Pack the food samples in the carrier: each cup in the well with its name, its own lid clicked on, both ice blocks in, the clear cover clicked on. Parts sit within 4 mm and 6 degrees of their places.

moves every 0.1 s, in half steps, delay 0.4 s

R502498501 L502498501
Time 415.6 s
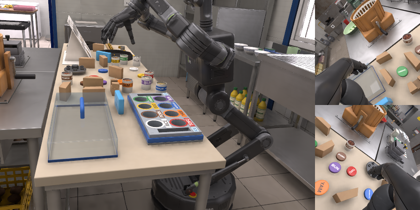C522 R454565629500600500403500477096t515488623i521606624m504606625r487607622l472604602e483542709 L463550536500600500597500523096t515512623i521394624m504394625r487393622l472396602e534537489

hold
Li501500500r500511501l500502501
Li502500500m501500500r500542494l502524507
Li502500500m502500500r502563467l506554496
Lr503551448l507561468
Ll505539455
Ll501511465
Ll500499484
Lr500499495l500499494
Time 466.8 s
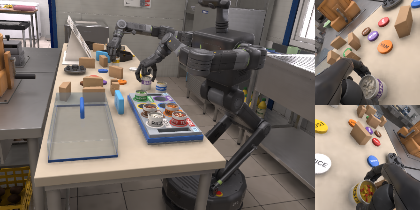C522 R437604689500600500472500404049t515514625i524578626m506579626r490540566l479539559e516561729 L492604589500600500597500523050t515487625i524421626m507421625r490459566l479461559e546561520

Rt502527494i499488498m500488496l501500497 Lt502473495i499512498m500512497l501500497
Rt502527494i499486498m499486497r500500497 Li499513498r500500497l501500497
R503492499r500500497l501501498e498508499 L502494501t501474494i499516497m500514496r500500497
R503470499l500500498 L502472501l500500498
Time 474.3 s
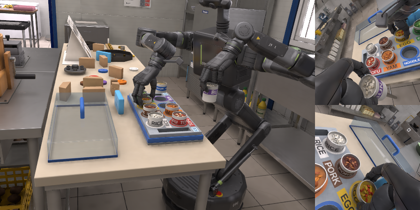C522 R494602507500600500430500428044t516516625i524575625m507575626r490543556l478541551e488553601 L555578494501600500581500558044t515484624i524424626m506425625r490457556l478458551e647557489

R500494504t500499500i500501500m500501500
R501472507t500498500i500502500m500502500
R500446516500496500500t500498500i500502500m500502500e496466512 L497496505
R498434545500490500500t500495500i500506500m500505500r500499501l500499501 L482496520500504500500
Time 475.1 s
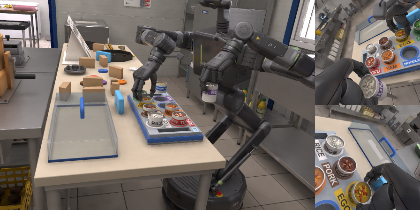C522 R494595509500600500432500427051t516512625i524578625m507579626r490543556l478541551e487550603 L554578494500600500581500558044t515484624i523424626m506425625r490457556l478458551e646556489

R494498620501478498500t500501500r500498503l500500502e459502614 L420498572499522502500e400488487
R496498621500478500500r500498503l500499502 L420496572499524502500e398486495
R494498620501478498500r500499503l500500502 L420494572499524502500e400488500
R492498619503478499500l500500502 L419498574500524500500
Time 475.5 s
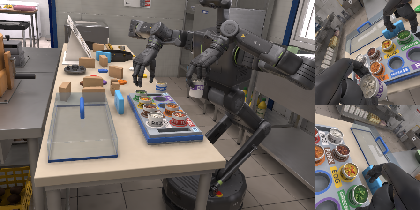C522 R492588529500600499442499418066t515506625i524587626m506586626r490541561l479539556e476547620 L541578505501600500588499547044t516484624i523424626m506425625r490457556l478458551e633555484

R492500619503480499500r500500502 L421506571500522500500t501473494
R492500619501480498500r500501502 L430522562502522501500
R492500619501478498500 L445536552501520503500
R492498619501478498500 L468542530499514502500
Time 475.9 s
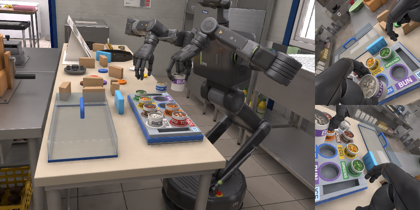C522 R491587554500600499456499410065t515507625i524587626m506587626r490539564l478539558e469548645 L524578520500600500595500531044t516484624i523424626m506425625r490457556l478458551e611553483

R495498618503478499500 L490540510499508502500
R495498618500478500500 L502526501
R493498617500478500500
R493498617501478498500
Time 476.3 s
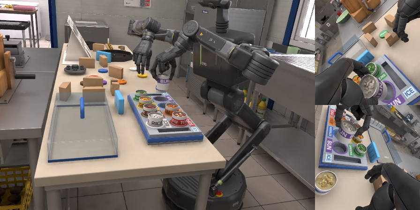C522 R489588578500600499470499405065t515507625i524587626m506587626r491540566l478539559e470552672 L510584532500600500599500517044t515484624i523425626m506425625r490457556l478458551e594555485

R492498619503478499500
R492500619503478499500
R493500614501478498500
R493498610500480500500e593514568
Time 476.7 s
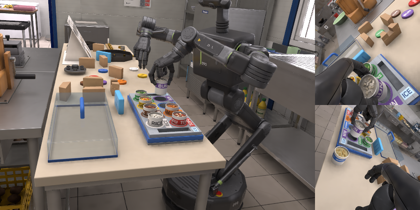C522 R487587602500600499485499401065t515507625i524587626m506587626r491540566l478539559e481556700 L510589532500600499599500515044t515484624i523425626m506425625r490457556l478458551e593558485

R494498604500482500500
R495498584501484498500
R496498562503488499500
R498498533503492499500
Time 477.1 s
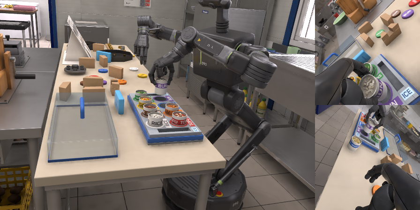C522 R485588627500600500500500400065t515507625i524587626m506587626r491540566l478539559e501559721 L510589532500600500599500515044t515484624i523425626m506425625r490457556l478458551e593558485

R501498512
hold
hold
hold
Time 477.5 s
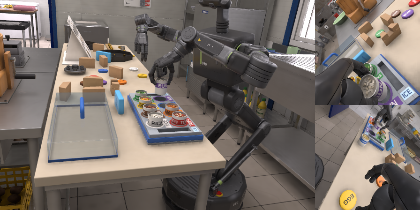C522 R484588643500600500510500401065t515507625i524587626m506587626r491540566l478539559e516562729 L510589533500600500599500515044t515484624i523425626m506425625r490457556l478458551e593558485

hold
L504498497
R502498496 L505498496
hold
R504498497
hold
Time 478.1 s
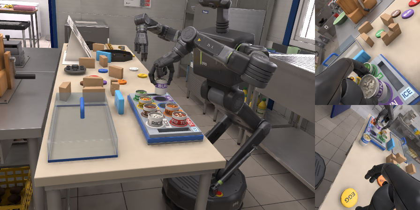C522 R484588643501600500511500401065t515507625i524587626m506587626r491540566l478539559e516562730 L510589532500600499599500515044t515484624i523425626m506425625r490457556l478458551e593558485

R503498499
L503498499
L504508497
L504520497
L504528497e508510498
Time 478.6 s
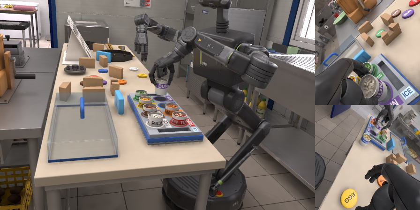C522 R484588643501600500511500401065t515507625i524587626m506587626r491540566l478539559e516562729 L510589532500600499599500515044t515484624i523425626m506425625r490457556l478458551e593558485

L503530499e505510498
L503530499e505512498
L504528500
L503526499
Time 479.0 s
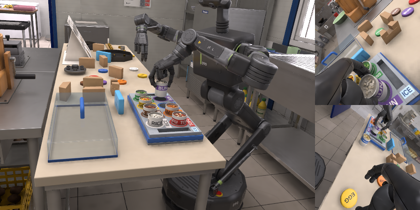C522 R484588643501600500511500401065t515507625i524587626m506587626r491540566l478539559e516562729 L510592532500600499599500515044t515484624i523425626m506425625r490457556l478458551e594559485

L503526499
L503516499
hold
L502498501
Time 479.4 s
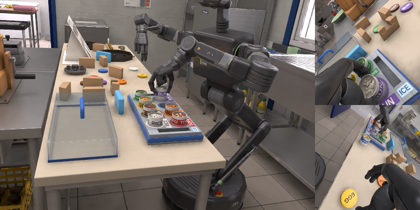C522 R484588643501600500511500401065t515507625i524587626m506587626r491540566l478539559e516561729 L510598532500600499599500515044t515484624i523425626m506425625r490457556l478458551e595562485

hold
hold
L501500498t500485498i499508499m500507499
Lt500499500i500501500m500501500
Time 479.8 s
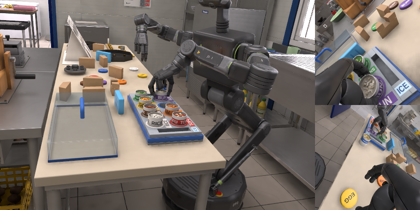C522 R484588643501600500511500401065t515507625i524587626m506587626r491540566l478539559e516561729 L510601532500600500599500515044t515484624i523425626m506425625r490457556l478458551e595564485

Lt500501500i500499500m500499500
L503494499t500501500i500498500m500498500
L503472504t500501500i500498500m500498500
L503448511t500502500i500497500m500498500
L504436539500502500500t501507500i500493500m500493500r500501502l500501501
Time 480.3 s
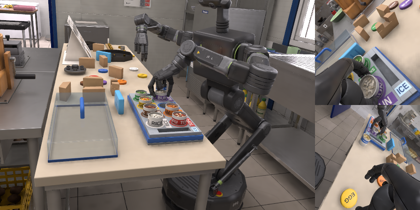C522 R484588643501600500511500401065t515507625i524587626m506587626r491540566l478539559e516561729 L510602532500600499599500515046t515485624i523424626m506425625r490457556l478458551e595564485

L503436570t500505500r500502506l501502505
L503454595500504500500t500502500i500496500r500501504l500502504e428460527
L504474607r500502506l501501506e419466536
L504488607503504499500r500501505e417476544
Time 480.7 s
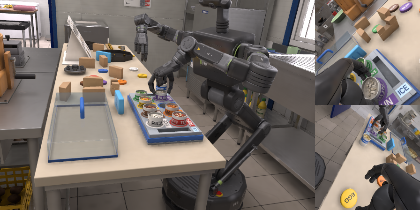C522 R484588643501600500511500401065t515507625i524587626m506587626r491540566l478539559e516561729 L510597533500600499599500515050t515487624i524421626m506422626r490457556l478458551e594562485

L504492602r500502503l501501504e423476545
L504494580r500500502l500500502e436484543
L504494555500502500500l500500501e455488532
L503496529
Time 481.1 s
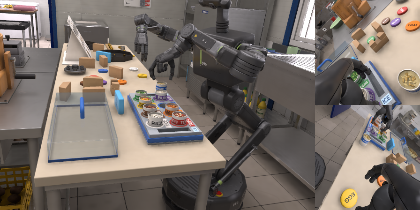C522 R484588643501600500511500401065t515507625i524587626m506587626r491540566l478539559e516562729 L511587551500600499599500513061t515491624i524416626m506416625r490459561l478460555e581554490

hold
hold
hold
hold
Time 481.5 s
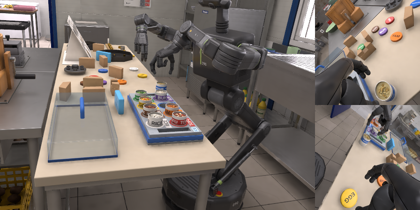C522 R484588643501600500511500401065t515507625i524587626m506587626r491540566l478539559e516562729 L511586568500600500599500511060t515491624i524416626m506416625r490460565l479461559e567551498

L503520499
L503544499
L504562497
L504566497
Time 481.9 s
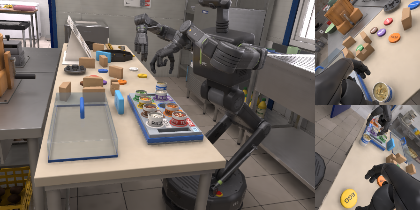C522 R484588643500600500511500401065t515507625i524587626m506587626r491540566l478539559e516562729 L511586569500600500599500511060t515491624i524416626m506416625r490460566l479461559e566550499

L503558499
L503542499
L503522499
hold
